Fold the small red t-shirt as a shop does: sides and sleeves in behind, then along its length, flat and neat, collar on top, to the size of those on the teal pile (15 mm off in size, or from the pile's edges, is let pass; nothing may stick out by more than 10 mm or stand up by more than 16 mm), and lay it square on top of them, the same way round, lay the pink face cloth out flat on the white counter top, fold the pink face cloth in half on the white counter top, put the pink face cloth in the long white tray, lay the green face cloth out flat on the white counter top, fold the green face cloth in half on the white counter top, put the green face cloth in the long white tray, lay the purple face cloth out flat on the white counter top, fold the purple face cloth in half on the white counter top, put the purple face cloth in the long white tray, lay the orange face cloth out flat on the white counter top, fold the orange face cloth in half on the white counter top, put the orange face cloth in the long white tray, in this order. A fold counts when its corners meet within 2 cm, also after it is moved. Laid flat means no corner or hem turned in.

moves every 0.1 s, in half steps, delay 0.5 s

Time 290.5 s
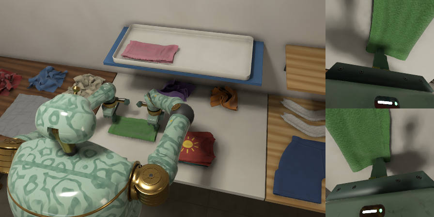C548 R479804487500600500525500597000e509713431 L425803502500600500475500403000e374750451

hold
L498504499
R502494501 L498496499
R500486500500500500510 L498486499500500500510
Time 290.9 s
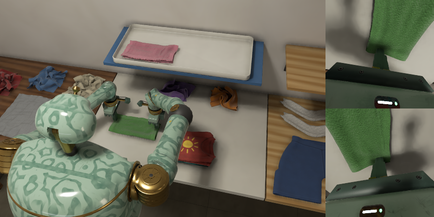C548 R480804488500600500525500597000e508714431 L426803504500600500475500403000e376749452

R499478496502500499509 L499480496502500501509
R497474491505500497517 L498474491504500499509
R495470482505500497500 L496472480506500500500
R492472472507500498518 L494472471507500498518e473520486
R489476461507500498500 L492478458507500498500
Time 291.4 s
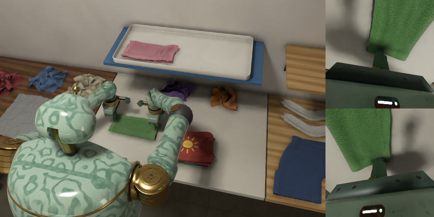C548 R480803488500600500525500597000e508713431 L426802504500600500475500403009e375749452

R486480450507500498508 L489482445507500498508
R483486439507500498500 L487488431508500500500
R478492433507500498500 L486494427506500500500
R478496433507500498500 L489500426504500499500
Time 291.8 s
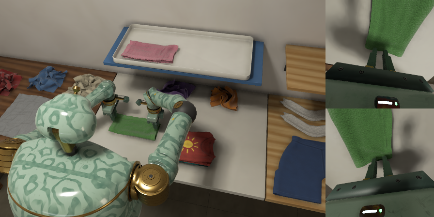C548 R479798485501600504525496597028e513706430 L425797501501600504475505403028e371751450

R482500440504500499500 L488504434504500499500
R489502461502500501500 L494502458
L497502482500500500500
hold
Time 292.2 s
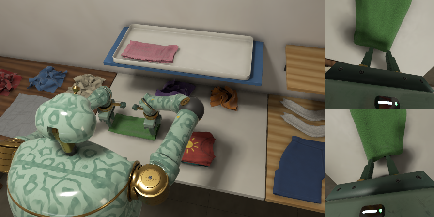C548 R475795473503600509525490596036e519699427 L423794487502599510475510404036e361757446

hold
hold
R499498498 L501498498 B501500500
R497498495 L499498496 B502500500
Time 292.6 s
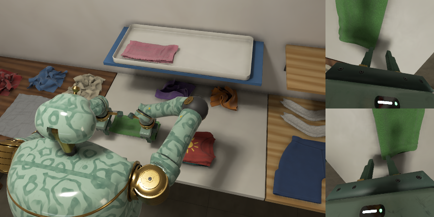C548 R473795465503599512525488596036e521697425 L421794478503599513475513404036e356760443

R496500493 L498500493 B504499500
R495500488 L495500488 B506499500
R496500486 L494500486 B507499500
R494498484 L493500483 B508499500
R491498481 L491500481 B510499500
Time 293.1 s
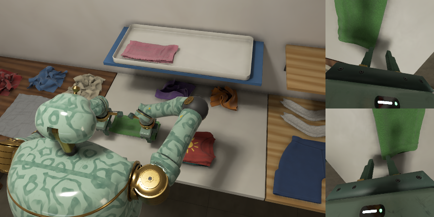C548 R473795465503599512525488596036e521697426 L421794478503599512475512404036e356760443

R492500479 L492498479 B511499500
R490502476 L492500477 B512498500
R489500474 L491500474e486506490 B514498500
R490498472 L490498472e484508489 B515498500
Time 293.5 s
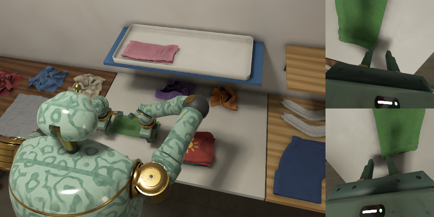C548 R473795465503599512525488596036e522697428 L421794478503599512475512404036e355760445

R488500471 L488500471 B515498500
R486500469 L486500471 B516498500
R487500467 L486498469 B517498500
R488500469 L488500469500500500500 B517497500
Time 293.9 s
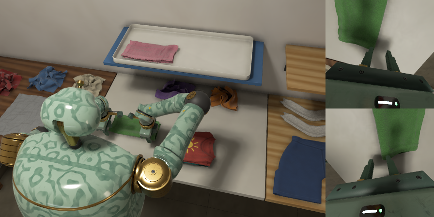C548 R473795465503599512525488596036e524697433 L421794478503599512475512404036e354761448

R486500469e488494505 L489500467 B517497500
R487498467e488494505 L487500467 B517498500
R487500467 L487500467 B517498499
R486500469 L486500469 B517498500
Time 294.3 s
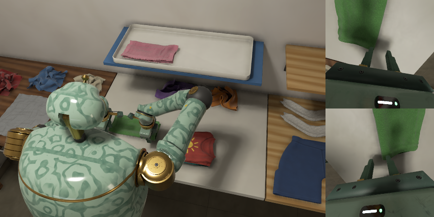C548 R473794465503599512525488596036e526696439 L421794478503599512475513404036e352761453

R486500469 L488498469 B516498500
R486500471 L488500471 B515498500
R488498471 L488500471e487504488 B515498500
R489498474 L490498472 B514498500
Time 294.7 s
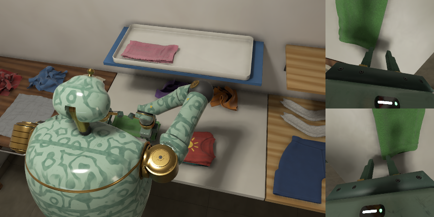C548 R473795465503599511525488596036e528695446 L421794478503599512475513404036e351761458

R490500476 L490498476 B513498500
R490500476 L490500476 B512498500
R492500479 L492500479 B511498500
R493500483 L493500481 B510499500
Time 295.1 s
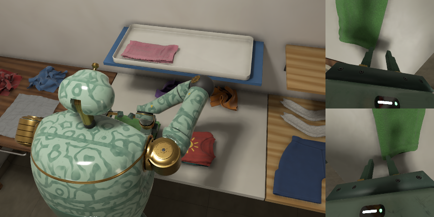C548 R472795465503599511525488596036e529696453 L421795478503599512475512404036e351761462

R494500484 L494500486 B508499500
R494498486 L495500488 B506499500
R497498491 L497498491 B505499500
R498498493 L498498493
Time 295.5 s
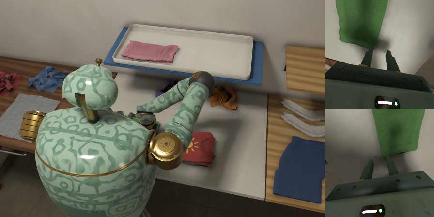C548 R473795465503599511525488596036e530697458 L421794478503599512475512404036e350761466

R499500498
hold
hold
hold
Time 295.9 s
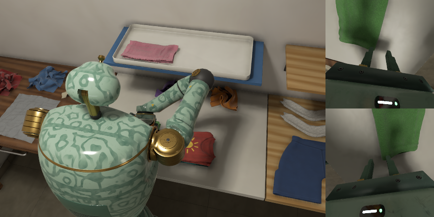C548 R473795465503599511525489596036e530697462 L421795478503599512475512404036e350761468

L506498535496500501497
L513498569491500502500
L517500589489500503496e534492527
L520504587487500502495e543494525
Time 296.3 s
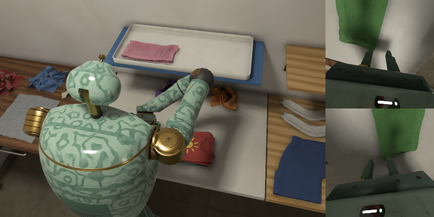C548 R473795465503599511525489596036e530697462 L421794478503599512475512404036e350761468

L518508580485500502500e545494524
L514514571484500504500e544494521
L510520557486500504500e543498517
L510522545486500504500
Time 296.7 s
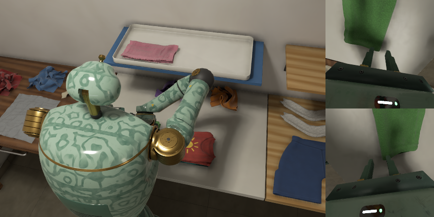C548 R473795465503599511525489596036e530697462 L423794487502600508475508404031e354759472

L506524529487500502500
L505524518487500502497
L502524509489500503497
L501520502491500502500
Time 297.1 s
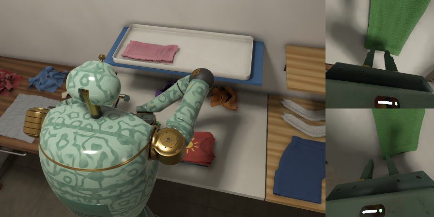C548 R473795465503599511525489596036e530697462 L426797504499600496475496403028e363758477

L500512500496500501500
hold
hold
hold
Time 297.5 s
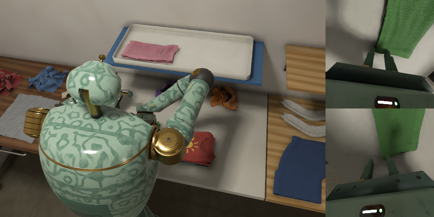C548 R473795465503599511525489596036e530697462 L428802510497599486475485404025e370758479

hold
hold
L499506498498500501500
L499506498496500501493
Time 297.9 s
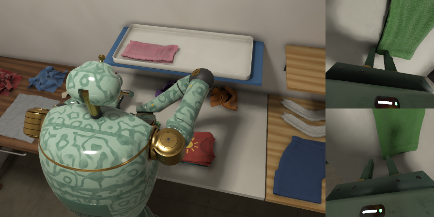C548 R473795465503599511525489596036e530697462 L428803510496598483475482405025e370758479

L499506496495500503500
L498504493495500503490
L498504493493500502500
L498504493493500502495
L498504493495500503500
L498504493495500503497
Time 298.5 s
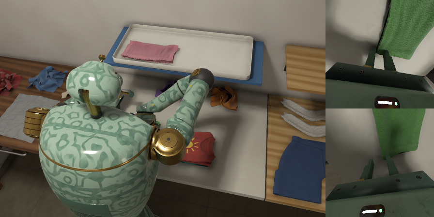C548 R473795465503599511525489596036e530697462 L428804510495598481475480405019e371757480

L498504493494500500500
L498504493494500500500
hold
L497504495
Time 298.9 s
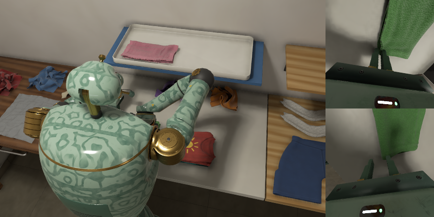C548 R473795465503599511525489596036e530697462 L428803509494597477476476406009e372756481

hold
hold
hold
hold
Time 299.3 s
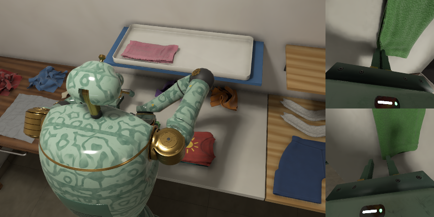C548 R473795465503599511525489596036e530697462 L427803509494596473476473407004e372755481

hold
hold
hold
hold
hold
hold
hold
L499504498499500502500
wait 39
L499498498
L498490499
L500484500
L499480502
L499486502
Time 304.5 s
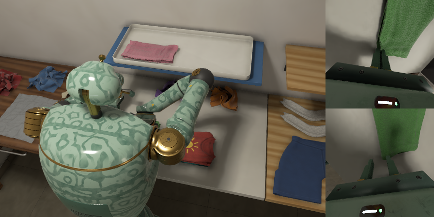C548 R473795465503599511525489596036e530697462 L427803509493596473476472407004e372755481

L500494500
hold
hold
hold
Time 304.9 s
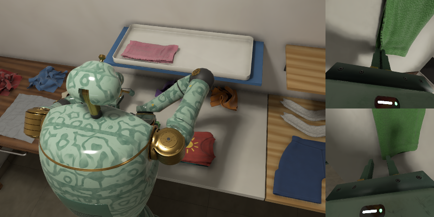C548 R473795465503599511525489596036e530697462 L427801509493596473476472407004e371753483

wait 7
L502502507504500499517
L503506511507500498527
L503510511509500497500
L502508509509500498500
L500504506506500500500
L501502502
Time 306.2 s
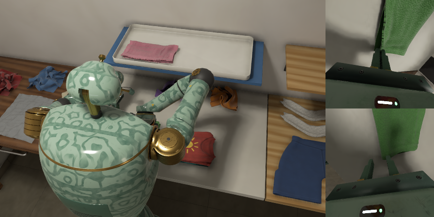C548 R473795465503599511525489596036e530697462 L427800509493596473476472407004e371753483

L500508500
L501512498
L499512498
L501510498
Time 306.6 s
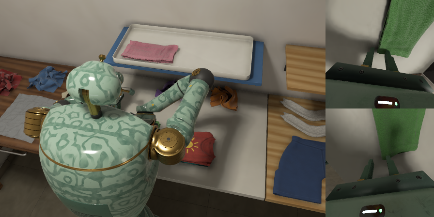C548 R473795465503599511525489596036e530697462 L428802512495598479475478406031e372755482

hold
hold
hold
L499506498
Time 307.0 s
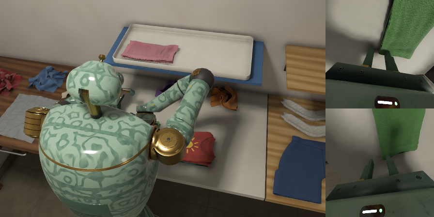C548 R473795465503599511525489596036e530697462 L428803512494598480476479405030e372756481

L499504498
hold
hold
L499504496498500499500
L499504496496500501493
